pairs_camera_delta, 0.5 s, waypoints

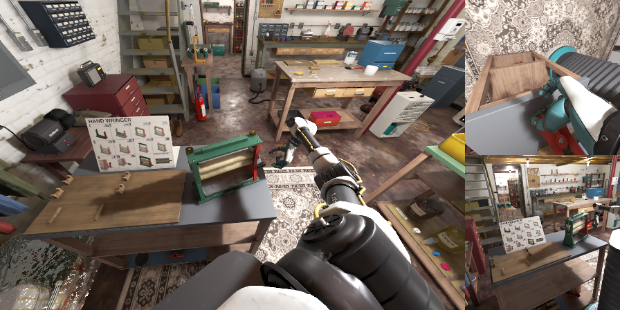R 218 17 835, -77 20 60, 28 96 5, 52, tips 15 13 124, 24 80 125, 6 80 126, -10 40 66, -22 39 60. Base. Head -35 43. Camera 674, 2 -70 -71

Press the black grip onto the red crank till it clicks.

position x=+31 y=-26 z=-8 rotation rx=+0.0 ry=+0.1 rz=-0.1 thumb thumb_x=+0 thumb_y=-1 thumb_z=+0 index index_x=+0 index_y=+0 index_z=+0 middle middle_x=+0 middle_y=+0 middle_z=+0 ring ring_x=+0 ring_y=+0 ring_z=+0 little little_x=+0 little_y=+0 little_z=-1 | base forward=+0 left=+0 turn_left=+0.0 | head pan=+0.1 tilt=+0.0
